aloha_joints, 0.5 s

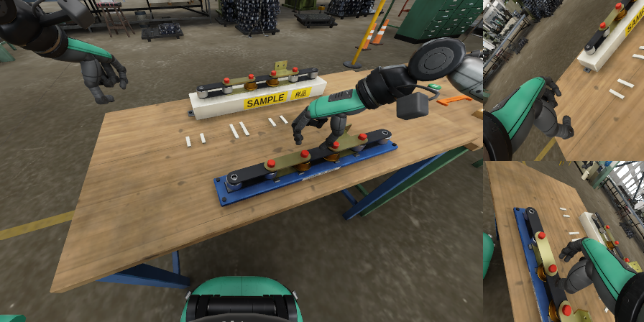R joints 80 70 -60 119 100 -67 -17, 456 -175 110, 0 0 -100, 46 89 0, 41, tips 15 19 124, 24 75 126, 7 75 125, -10 40 66, -22 40 59. L joints 110 73 -82 109 77 -75 37, 545 309 182, 0 0 -100, -100 1 0, 30, tips 16 -16 107, 16 -77 107, 6 -44 74, -10 -40 66, -22 -39 60. Torso joints 198. Base. Head 0 40. Camera 162 0 390, 64 0 -77, 0 -100 0
[1.920, 1.278, -1.427, 1.905, 1.338, -1.314, 0.641, 0.31, 0.016, -0.016, 0.107, 0.016, -0.077, 0.107, 0.006, -0.044, 0.074, -0.010, -0.040, 0.066, -0.022, -0.039, 0.060, 1.403, 1.228, -1.052, 2.077, 1.741, -1.173, -0.297, 0.43, 0.015, 0.019, 0.124, 0.024, 0.075, 0.126, 0.007, 0.075, 0.125, -0.010, 0.040, 0.066, -0.022, 0.040, 0.059, 0.198, 0.000, 0.000, 0.000, 0.002, 0.697]

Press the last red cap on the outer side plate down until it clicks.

[1.917, 1.277, -1.430, 1.904, 1.336, -1.310, 0.641, 0.31, 0.016, -0.015, 0.107, 0.016, -0.078, 0.107, 0.006, -0.044, 0.074, -0.010, -0.040, 0.066, -0.021, -0.039, 0.060, 1.492, 1.288, -1.045, 2.054, 1.645, -1.201, -0.021, 0.73, 0.015, 0.004, 0.124, 0.024, 0.089, 0.126, 0.007, 0.090, 0.125, -0.010, 0.040, 0.066, -0.022, 0.040, 0.059, 0.199, 0.000, 0.000, 0.000, 0.001, 0.697]
